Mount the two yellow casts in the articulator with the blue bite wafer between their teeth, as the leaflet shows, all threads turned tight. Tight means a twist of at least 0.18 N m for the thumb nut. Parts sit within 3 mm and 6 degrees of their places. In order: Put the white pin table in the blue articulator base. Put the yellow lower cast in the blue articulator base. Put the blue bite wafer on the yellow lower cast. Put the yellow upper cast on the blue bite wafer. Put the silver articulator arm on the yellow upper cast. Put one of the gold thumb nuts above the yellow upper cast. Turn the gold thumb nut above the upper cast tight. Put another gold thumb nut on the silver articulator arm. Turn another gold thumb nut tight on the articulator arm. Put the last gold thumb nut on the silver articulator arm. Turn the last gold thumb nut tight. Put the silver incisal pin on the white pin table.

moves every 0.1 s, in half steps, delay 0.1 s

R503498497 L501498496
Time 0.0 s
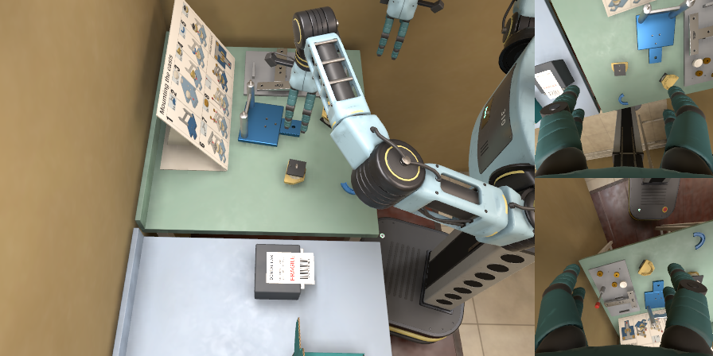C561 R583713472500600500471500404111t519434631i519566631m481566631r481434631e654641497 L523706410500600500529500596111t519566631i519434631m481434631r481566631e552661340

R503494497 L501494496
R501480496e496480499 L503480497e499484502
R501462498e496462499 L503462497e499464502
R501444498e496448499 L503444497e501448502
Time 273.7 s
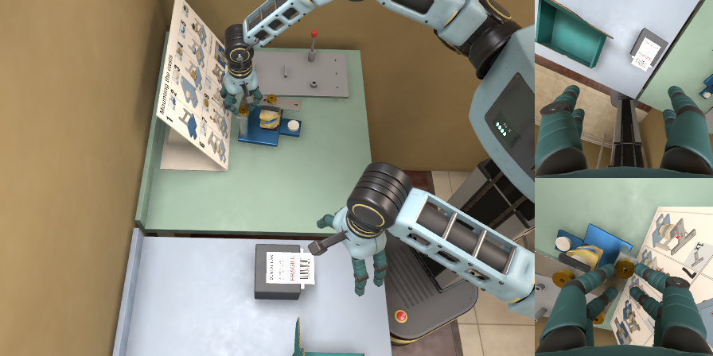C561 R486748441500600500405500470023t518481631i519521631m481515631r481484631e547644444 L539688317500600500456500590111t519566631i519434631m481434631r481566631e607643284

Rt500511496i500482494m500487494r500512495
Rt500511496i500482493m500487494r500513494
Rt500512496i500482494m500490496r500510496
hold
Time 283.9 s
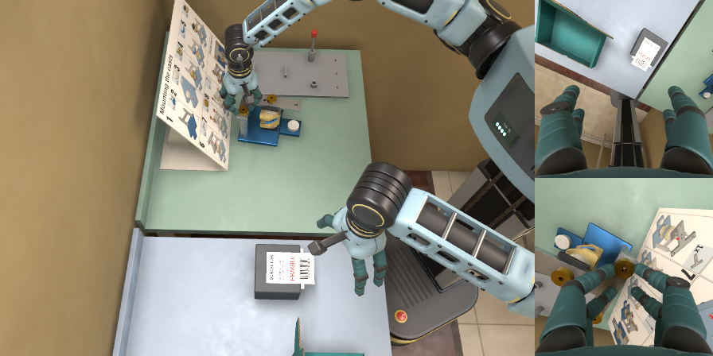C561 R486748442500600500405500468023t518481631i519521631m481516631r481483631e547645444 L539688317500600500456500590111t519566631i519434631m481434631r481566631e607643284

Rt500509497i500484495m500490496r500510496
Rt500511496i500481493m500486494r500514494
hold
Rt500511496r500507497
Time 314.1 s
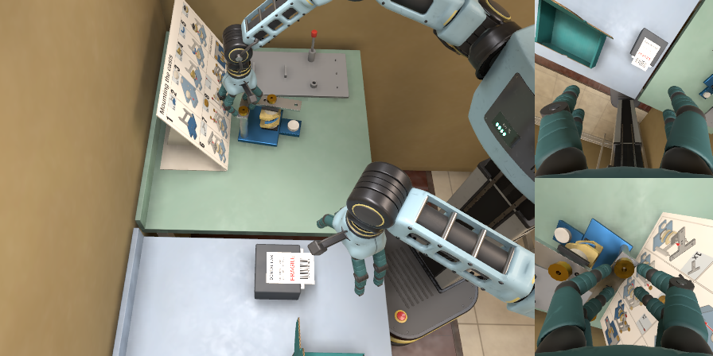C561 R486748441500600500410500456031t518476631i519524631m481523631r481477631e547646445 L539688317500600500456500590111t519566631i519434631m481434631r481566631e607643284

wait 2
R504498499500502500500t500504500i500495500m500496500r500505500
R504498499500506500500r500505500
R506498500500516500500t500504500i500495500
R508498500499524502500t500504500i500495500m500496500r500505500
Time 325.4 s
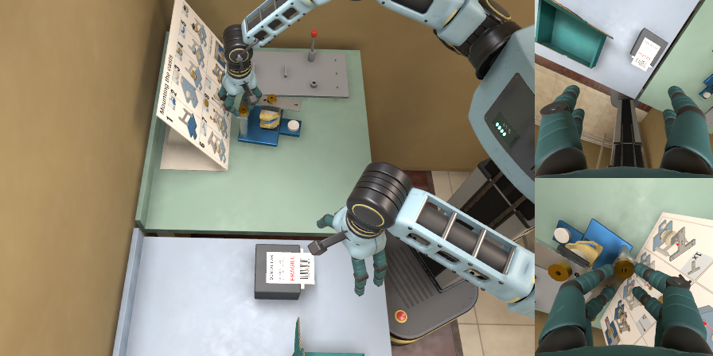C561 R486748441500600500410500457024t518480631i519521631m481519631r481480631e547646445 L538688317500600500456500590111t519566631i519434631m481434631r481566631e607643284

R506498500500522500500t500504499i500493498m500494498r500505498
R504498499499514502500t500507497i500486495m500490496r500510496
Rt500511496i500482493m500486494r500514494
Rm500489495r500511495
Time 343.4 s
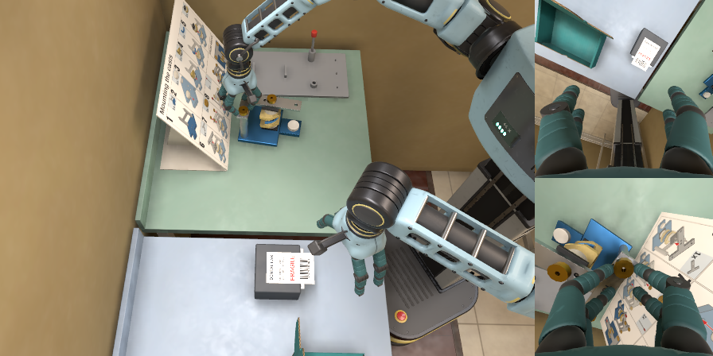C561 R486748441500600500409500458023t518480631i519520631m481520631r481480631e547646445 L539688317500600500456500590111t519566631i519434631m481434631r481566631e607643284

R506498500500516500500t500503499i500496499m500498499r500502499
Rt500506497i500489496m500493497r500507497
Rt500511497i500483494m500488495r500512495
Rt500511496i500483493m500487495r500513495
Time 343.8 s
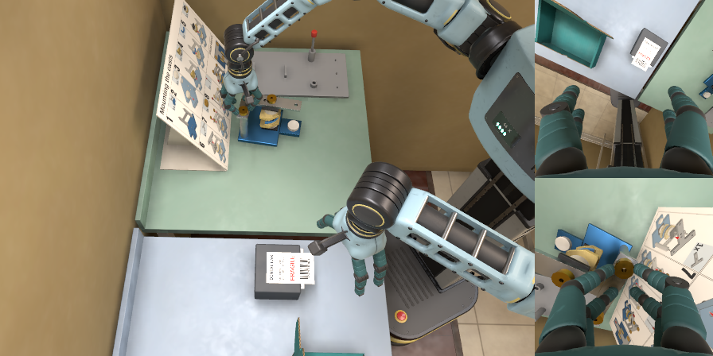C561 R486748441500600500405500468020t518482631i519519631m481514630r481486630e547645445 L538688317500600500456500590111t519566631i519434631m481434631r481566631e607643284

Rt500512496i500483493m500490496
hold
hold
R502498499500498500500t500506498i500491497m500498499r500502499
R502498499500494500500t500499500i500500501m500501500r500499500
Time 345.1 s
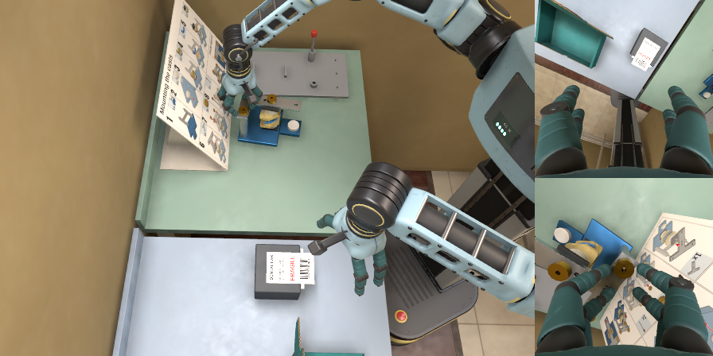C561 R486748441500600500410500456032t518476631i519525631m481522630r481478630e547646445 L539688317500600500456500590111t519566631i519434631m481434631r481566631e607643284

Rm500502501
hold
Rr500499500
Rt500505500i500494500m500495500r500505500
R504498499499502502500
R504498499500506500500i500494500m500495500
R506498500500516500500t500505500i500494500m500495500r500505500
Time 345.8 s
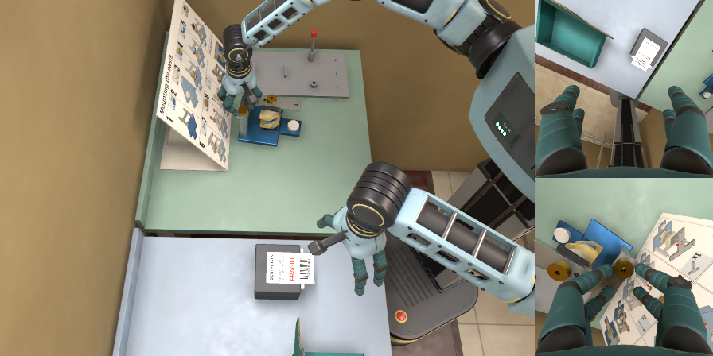C561 R486748441500600500410500456024t518480631i519520631m481520631r481481631e547646445 L539688317500600500456500590111t519566631i519434631m481434631r481566631e607643284

R508498500500524500500t500501500i500498499m500499500r500501500
R508498500502522501500t500504499i500492497m500494498r500506498
Rt500508497i500486495m500489496r500511496
R504498499500506500500t500510496i500482493m500485494r500514494
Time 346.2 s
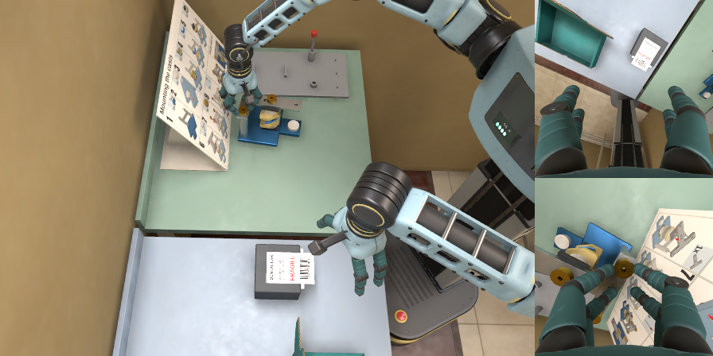C561 R486748441500600500406500466022t518481631i519519631m481517631r481483631e547645445 L539688317500600500456500590111t519566631i519434631m481434631r481566631e607643284

Rm500489495
Rt500511496i500482493m500492497r500508497
R504496499m500495498r500505498
hold
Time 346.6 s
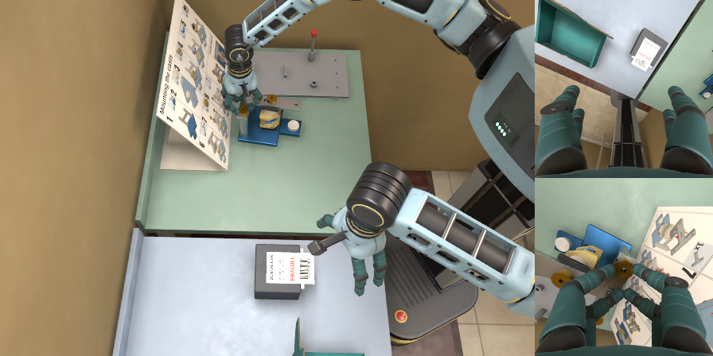C561 R486749441500600500405500469019t518482630i519518631m481506627r481494627e547645445 L538688317500600500456500590111t519566631i519434631m481434631r481566631e608643284

hold
R504496499500498500500t500505498i500491497m500498499r500502499
R502496499500494500500t501500500i500501500m500500499r500501500
R502496499500488500500t500498500i500502500m500502500r500498500
R502496499500484500500t500496500i500504500m500504500r500496500
R501496498500480500500t500494500i500505500m500510502r500490502
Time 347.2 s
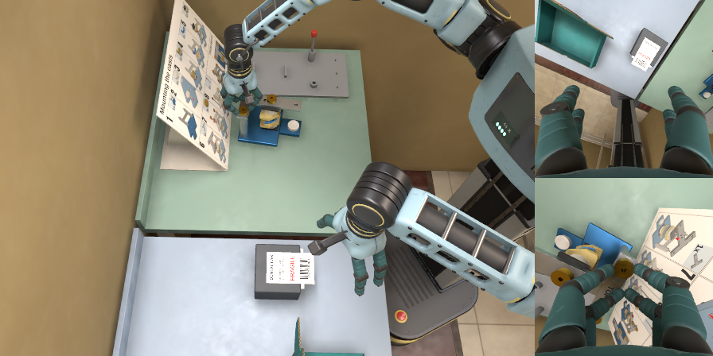C561 R486748441500600500407500463024t518480631i519521631m481508627r481492627e547645445 L539688317500600500456500590111t519566631i519434631m481434631r481566631e608643284

R501498498500482500500m500512503r500488503
Rt500498500i500502500m500512503r500488503
Rr500491502
R502498499501498502500m500505502
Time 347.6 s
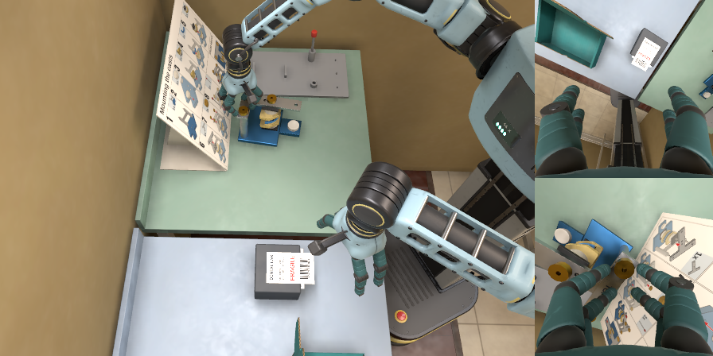C561 R486748441500600500410500456032t518476631i519524631m481520630r481480630e547646445 L538688317500600500456500590111t519566631i519434631m481434631r481566631e607643284

Rm500503501
Rr500498501
R504496499500500500500
Rm500501500
R504498499
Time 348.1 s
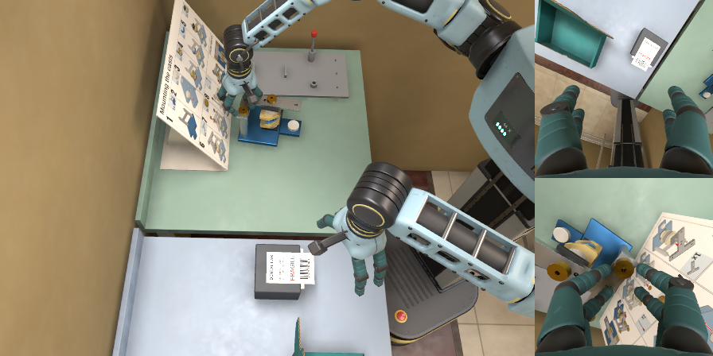C561 R486748441499600500410500456032t518476631i519524631m481523631r481476631e547646445 L539688317500600500456500590111t519566631i519434631m481434631r481566631e607643284

hold
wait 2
R504500499
hold
hold
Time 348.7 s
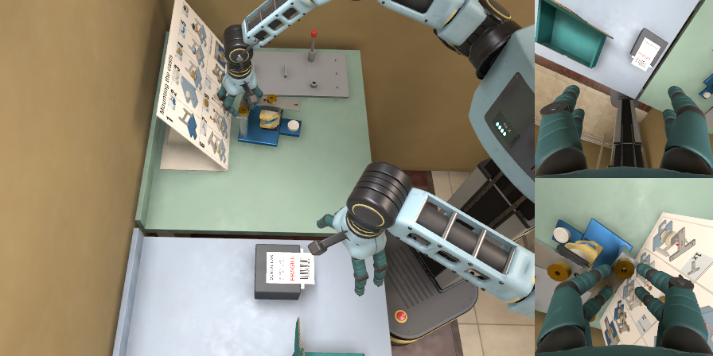C561 R486749441500600500410500456032t518476631i519524631m481524631r481476631e547646445 L539688317500600500456500590111t519566631i519434631m481434631r481566631e607643284

hold
R504496499500502500500t500505501i500494500m500495500r500505500
R504494499500506500500t500510501
R506494500500516500500t500504500m500495500r500505500
R506496500500524500500t500506500i500499500m500495500r500505500
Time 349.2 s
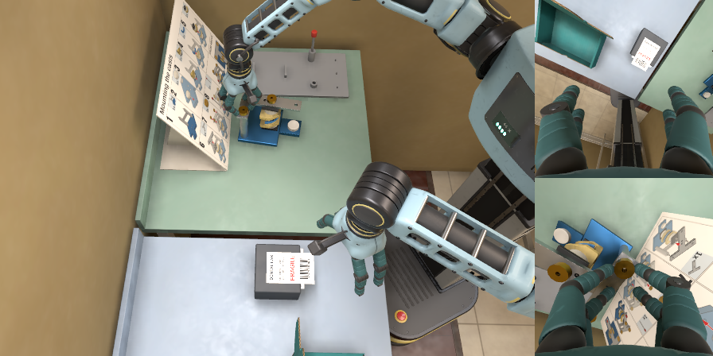C561 R486748441500600500409500459023t518482632i519521632m481519631r481480631e547645445 L539688317500600500456500590111t519566631i519434631m481434631r481566631e607643284

R506496500500522500500t500503499i500498499m500499500r500501500
R504496499500514500500t500507498i500491497m500494498r500506498
Rt500510496i500485494m500489495r500511495
Rt500512495i500481493m500485494r500515494
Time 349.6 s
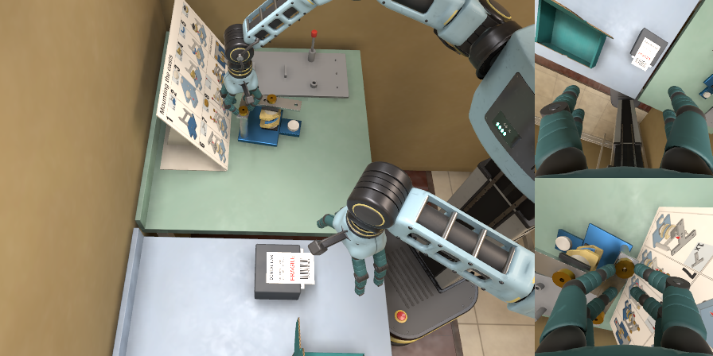C561 R486748442500600500405500468020t518483631i519520631m481514630r481486630e547645444 L539688317500600500456500590111t519566631i519434631m481434631r481566631e607643284

R502496499500502500500m500489495
Rt500512496
Rm500496499
hold
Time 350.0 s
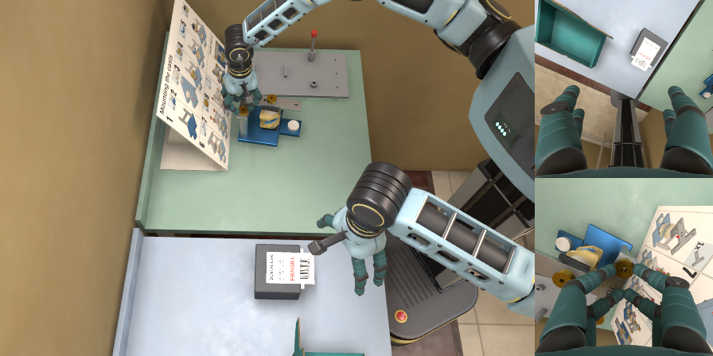C561 R486748442500600500405500469019t518483631i519519631m481506627r481494627e547645444 L539688317500600500456500590111t519566631i519434631m481434631r481566631e607643284

hold
R504496499500498500500t500506498i500491497m500498499r500502499
R502496499500494500500t500501500i500501500m500500499r500501500
R502496499500488500500t500498500i500502500m500502500r500498500
R501498498500484500500t500496500i500504500m500504500r500496500
R501498496500482500500t500494500i500506500m500509502r500490502
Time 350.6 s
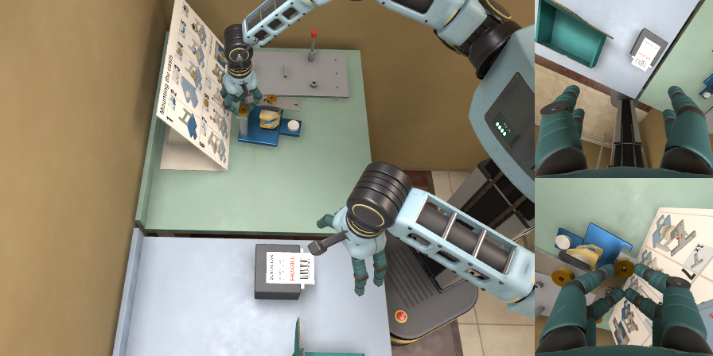C561 R486748441500600500407500464024t518480632i519521631m481508627r481492627e547645445 L539688317500600500456500590111t519566631i519434631m481434631r481566631e607643284

R501498496500482500500m500512503r500488503
Rt500497500i500501500m500512503r500488503
Rr500491502
Rm500506502
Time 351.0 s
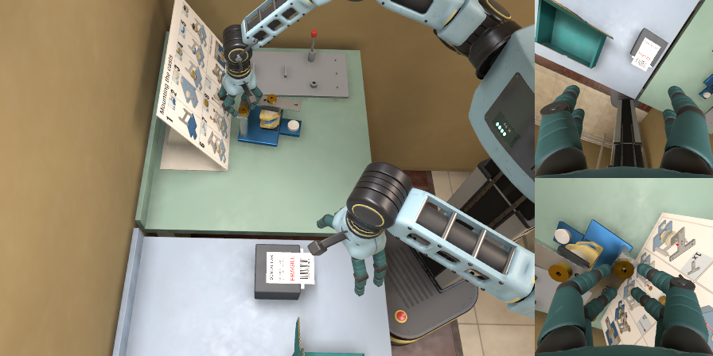C561 R486748441500600500410500457033t518476632i519525631m481519630r481481630e547646445 L538688317500600500456500590111t519566631i519434631m481434631r481566631e607643284

Rr500497501
Rr500498501
Rm500501500
hold
Rt500506500i500495500m500495500r500505500
R504498501499502502500
R504498501499506502500t500506500i500495500m500495500r500505500
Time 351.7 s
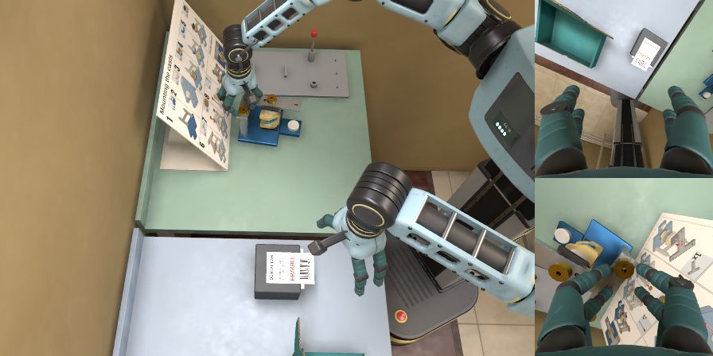C561 R486748441500600500410500456030t518477631i519523631m481523631r481477631e547646445 L539688317500600500456500590111t519566631i519434631m481434631r481566631e607643284

R506498500500516500500t500506500i500495500m500495500r500505500
R508498500500524500500t500502499i500499500m500498500r500502500
R508498500500522500500t500505498i500493498m500494498r500506498
R506498500500514500500t501509496i500486495m500489496r500511496
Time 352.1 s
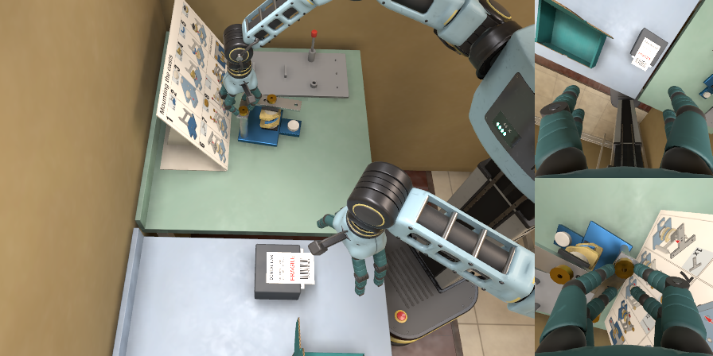C561 R486748441500600500406500465022t518482632i519520632m481517631r481483631e547645445 L539688317500600500456500590111t519566631i519434631m481434631r481566631e607643284

R504498499t501511496i500482493m500485494r500514494
hold
Rt500511496i500482493r500507497
hold
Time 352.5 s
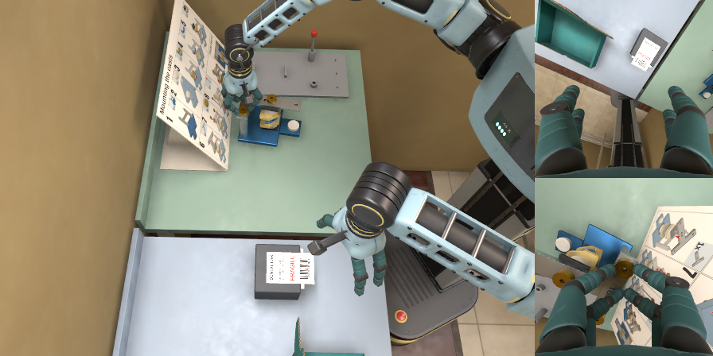C561 R486748441500600500405500469019t519483631i519519631m481506627r481493627e547645444 L538688317500600500456500590111t519566631i519434631m481434631r481566631e607643284

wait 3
R502496499
hold
hold
R502496499500498500500t500509498i500486496m500497499r500503499
R502496499500496500500t500503500i500495499m500499500r500501500
R502496499500490500500t500499500i500501500m500501500r500499500
R501496498500484500500t500497499i500503500m500503500r500497500
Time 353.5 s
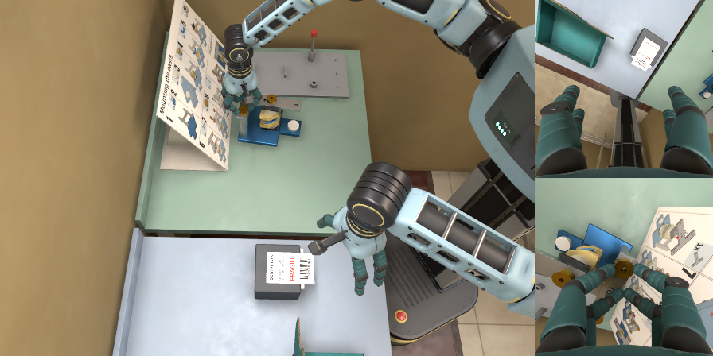C561 R486748441500600500406500467021t518482632i519520631m481507628r481493627e547645444 L539688317500600500456500590111t519566631i519434631m481434631r481566631e607643284

R501496498500480500500t500495499i500505499m500505500r500495500
R501498498500482500500t500494499i500506499m500512502r500489502
R502498499499488502500t500496500i500503500m500513503r500488503
Rt500499500i500501500m500511503r500489503
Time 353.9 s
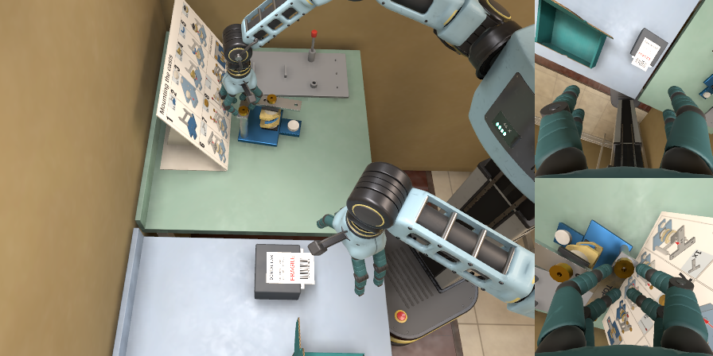C561 R486748441500600500410500457032t518476631i519525631m481516629r481484629e547646445 L539688317500600500456500590111t519566631i519434631m481434631r481566631e607643284

Rm500507502
Ri500499500m500504501r500496501
Rr500497501
Rm500502500
hold
Rt500505500i500495500m500496500r500505500
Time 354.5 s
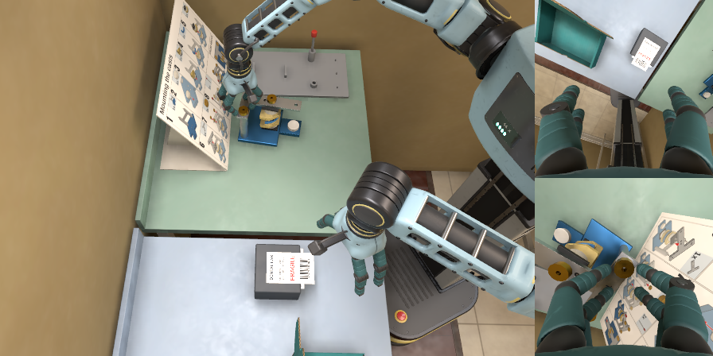C561 R486748441500600500410500456031t518476631i519524631m481523631r481477631e547645445 L539688317500600500456500590111t519566631i519434631m481434631r481566631e607643284

R504498499500502500500t500509500i500491500
R504500499500506500500t500504500i500496500
R506500500500516500500m500496500r500505500
R506500500500524500500t500498500i500501500m500496500r500505500
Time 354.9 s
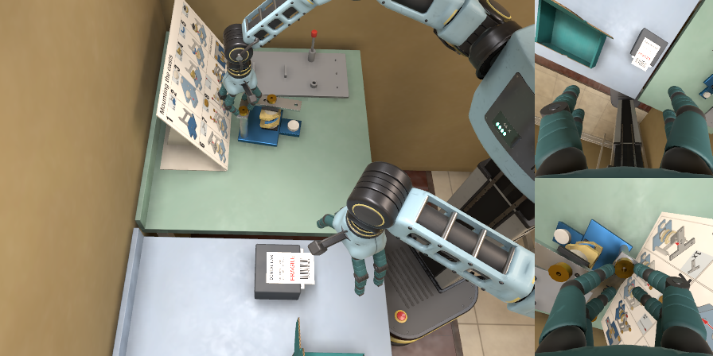C561 R486748441500600500409500460023t518481631i519520631m481519631r481482631e547645445 L539688317500600500456500590111t519566631i519434631m481434631r481566631e607643284

R506498500500522500500m500496500
R506498500500514500500t500503499i500495498m500497499r500503498
Rt500508498i500488496m500492497r500508496
Rt500512496i500482494m500487494r500513494
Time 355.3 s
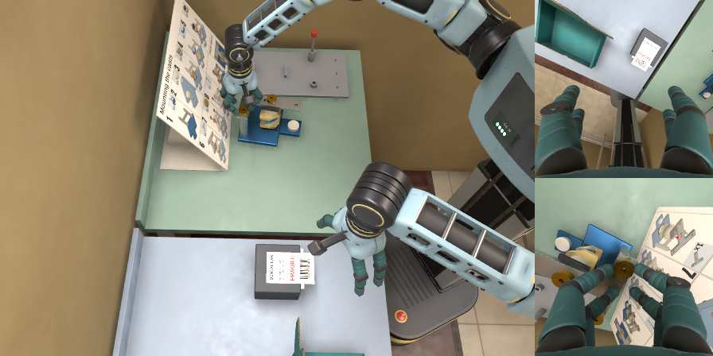C561 R486748441500600500405500469022t518481631i519520631m481515630r481486630e547645444 L538688317500600500456500590111t519566631i519434631m481434631r481566631e607643284

Rm500488495r500512495
Ri500483494
Ri500483494
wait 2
Rt500505498i500491497m500498499r500502499
R502496499500496500500t500501500i500501500m500499500r500499500e499510504
R502496499500490500500t500498500i500502500m500502500r500498500
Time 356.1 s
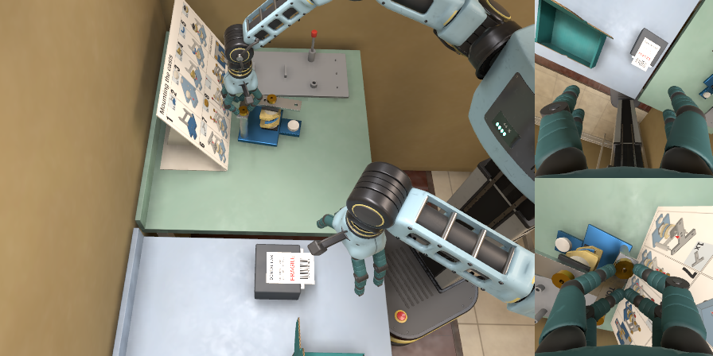C561 R486748441500600500405500469020t518482630i519519631m481507627r481494627e547645444 L538688317500600500456500590111t519566631i519434631m481434631r481566631e608643284

R501496498500482500500t500496500i500504500m500504500r500496500
R501496498500480500500t500495500i500504500m500505500r500496500
R501498498500480500500
R501498498500486500500t500499500i500501500m500509502r500491502
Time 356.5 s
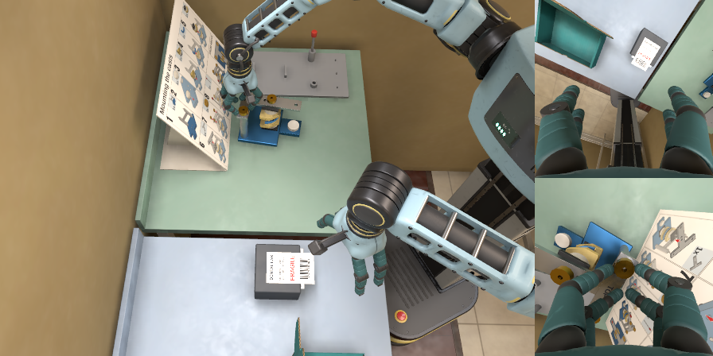C561 R486748441500600500408500460028t518478630i519523631m481511627r481490627e547646446 L539688317500600500456500590111t519566631i519434631m481434631r481566631e607644284

Rt500499500m500510503r500489503
Rm500510503r500489503
hold
Rm500504501r500495501
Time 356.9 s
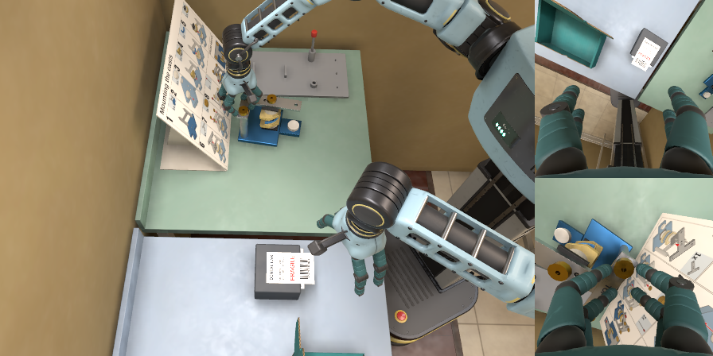C561 R486748441500600500410500456030t518477630i519524631m481519629r481481629e547646446 L538688317500600500456500590111t519566631i519434631m481434631r481566631e607644284

Rt500500501r500497501
Rm500502501
Rt500505500i500495500m500497501r500503501
R504498499502504501500t500505500
R506498500502508501500t500505500m500495500r500504500
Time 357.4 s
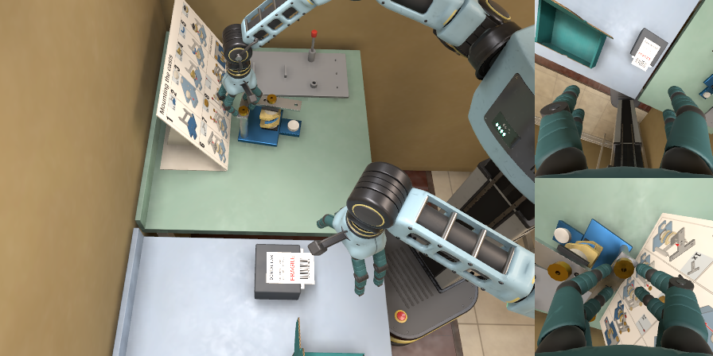C561 R486748441500600500410500456027t518479631i519522631m481522631r481478631e547646446 L539688317500600500456500590111t519566631i519434631m481434631r481566631e607644284

R506498500500516500500t500505500i500495500m500495500r500505500
R508498500500524500500t500499500i500501500m500495500r500505500
R506498500500520500500t500499500m500496500r500505500
R506498500500512500500t500505498i500494498m500495498r500504498
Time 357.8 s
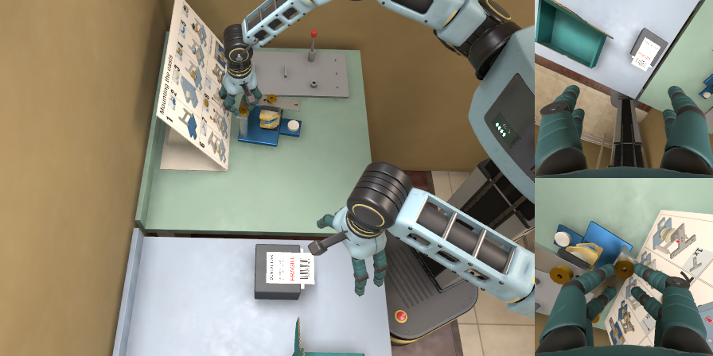C561 R486748441500600500406500465023t518481631i519521631m481517631r481483631e547645445 L539688317500600500456500590111t519566631i519434631m481434631r481566631e607644284

R504498499t500510497i500486496m500490496r500509496
Rt500513496i500481494m500486494r500513494
hold
hold
